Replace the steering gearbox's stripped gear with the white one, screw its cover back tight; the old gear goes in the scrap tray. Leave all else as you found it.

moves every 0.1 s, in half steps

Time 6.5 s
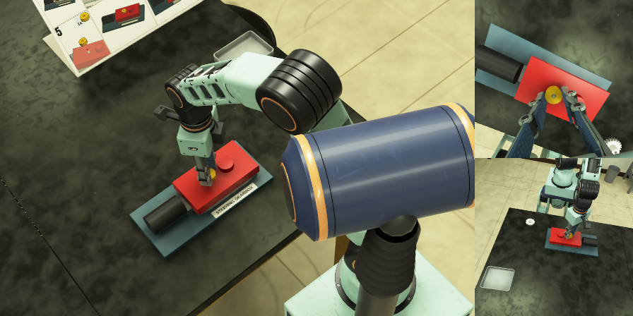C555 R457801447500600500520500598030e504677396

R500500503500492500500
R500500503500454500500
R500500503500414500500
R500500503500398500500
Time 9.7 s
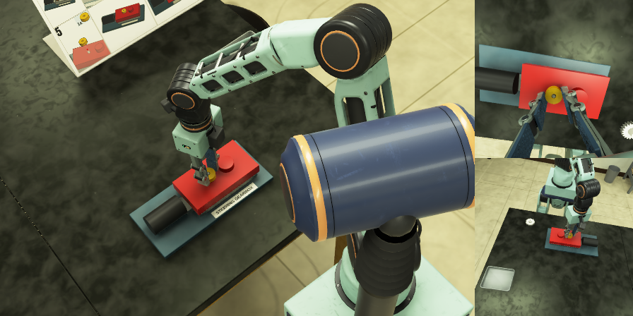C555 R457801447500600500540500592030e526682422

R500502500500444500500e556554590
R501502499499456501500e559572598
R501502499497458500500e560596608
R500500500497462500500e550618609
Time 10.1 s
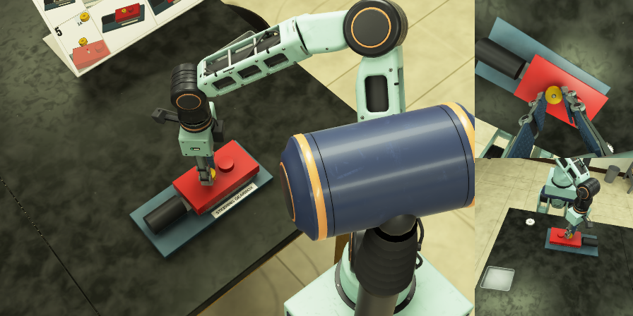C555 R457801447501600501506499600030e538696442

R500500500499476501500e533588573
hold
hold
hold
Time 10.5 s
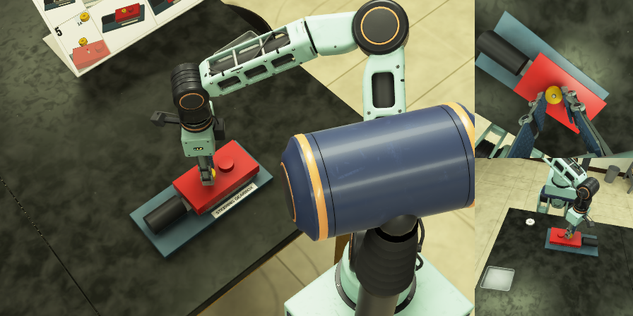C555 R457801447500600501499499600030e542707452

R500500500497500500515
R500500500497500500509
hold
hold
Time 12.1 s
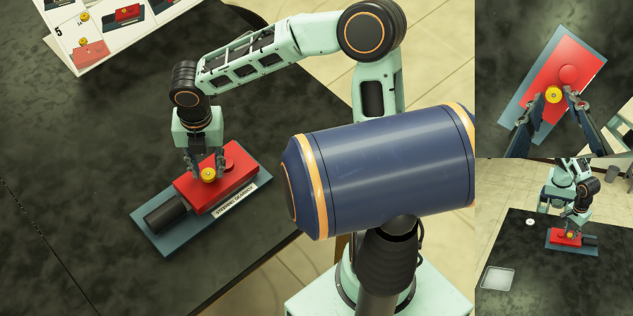C555 R457799447500600500599500487039e535689435

R500498500500604500500
R500498500500604500500
R500498500500602500500
R500500500500604500500
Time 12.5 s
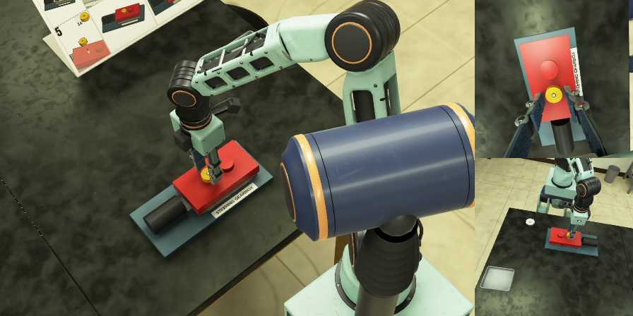C555 R457799447500600500560500420039e530684427

R500500500500604500500
R500500500500604500500e484486474
R500500500499604501500
R501500501499604501500
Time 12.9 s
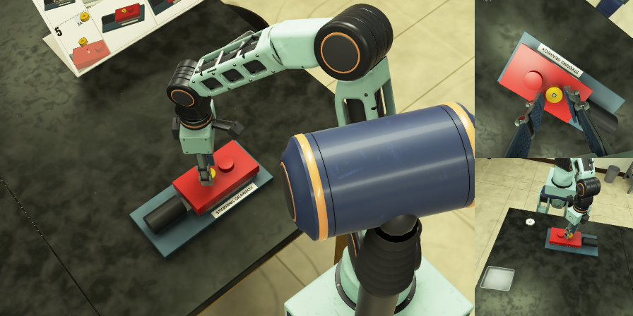C555 R457799447500600500495500400039e526681421

R500500500500604500500
R500500500500602500500
R500500500500602500500
R500500500500604500500
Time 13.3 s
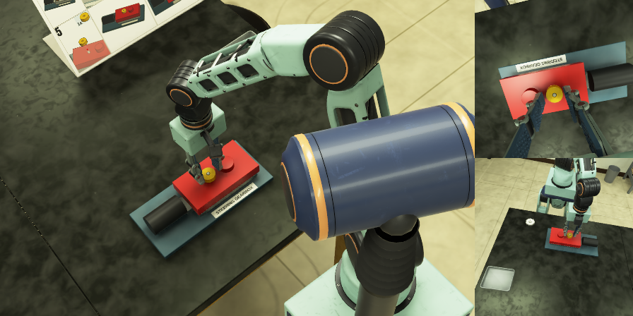C555 R457799447500600500419500441039e521678415

R500500500500604500500
R500498500500604500500e491496487
R500498500500604500500
R500500500499604501500
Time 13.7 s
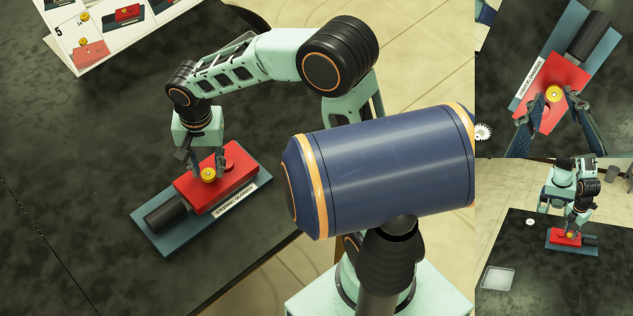C555 R457799447500600500400500507039e519677411

R500500500499604501500
R500500500500604500500
R500500500500604500500
R500500500500604500500
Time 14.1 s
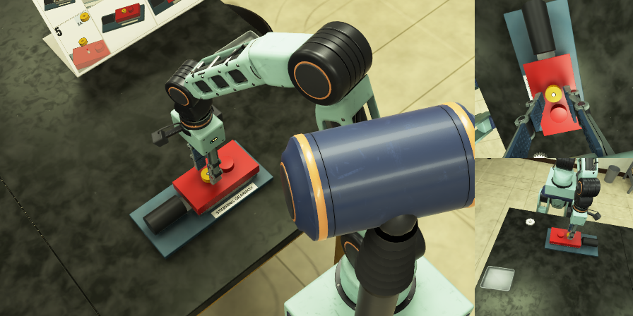C555 R457799447500600500443500582039e516677408

R500500500500604500500
R500500500500604500500
R500504500500590500500
R500510500500562500500e494502503
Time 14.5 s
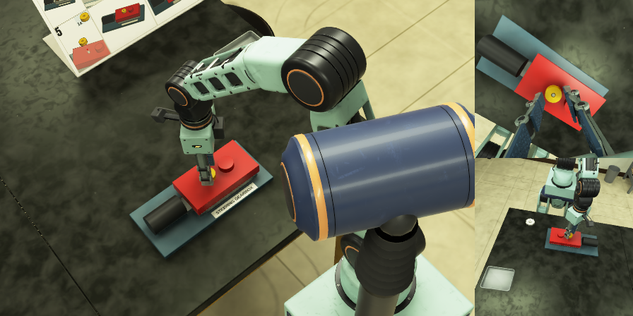C555 R457800447500600500510500600039e513676405

R500510500500534500500
R500504500500514500500
hold
R500500500
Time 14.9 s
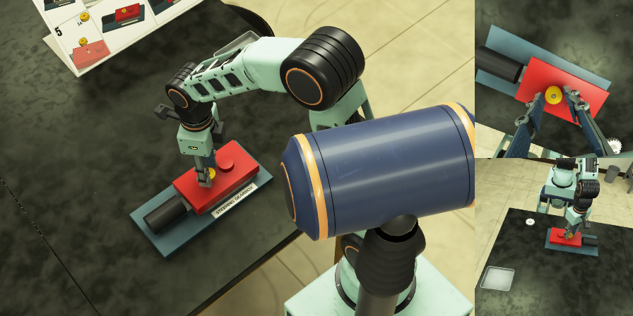C555 R457801447500600500520500598039e513677405

R500500500500498500461
hold
R500500500
hold
hold
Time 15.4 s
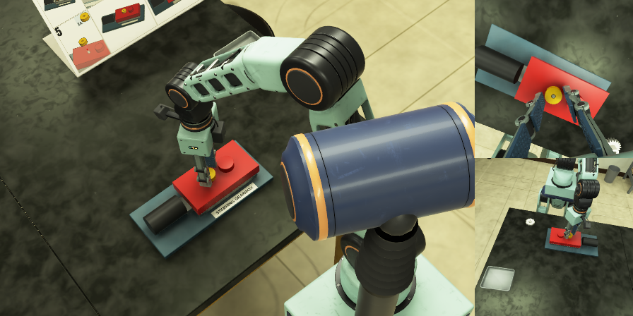C555 R457801447500600500519500598036e513677406

hold
hold
hold
R501500501500476500500
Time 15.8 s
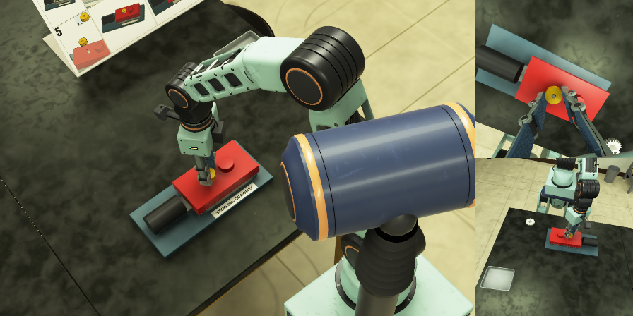C555 R457801447500600500519500598031e513677406

R501500501500434500500
R501500501500404500500
R501500501501394499500
R501500501501392499500
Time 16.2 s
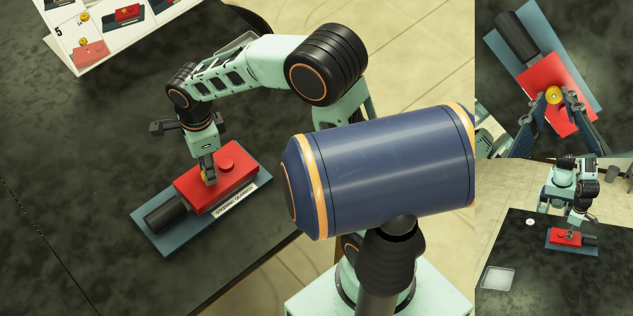C555 R457801447500600500457500590031e514677408

R501500501500394500500
R501500501500392500500e516504518
R501500501500394500500
R501500501500392500500
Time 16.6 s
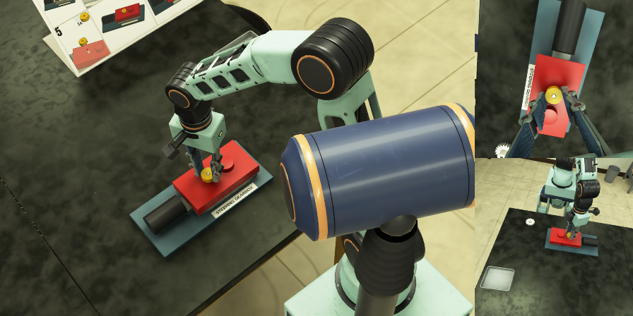C555 R457801447500600500405500531031e517678411

R501500501500394500500
R501500501500394500500
R501500501501394501500e518506522
R501500501501394501500
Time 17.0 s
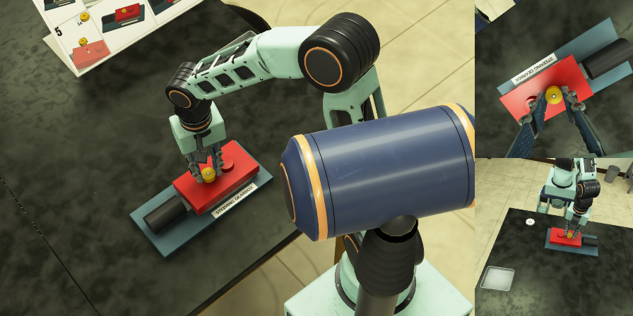C555 R457801447500600500407500462031e520679415

R501500501500392500500
R501500501500392500500
R501500501500392500500e519512529
R501500501500392500500
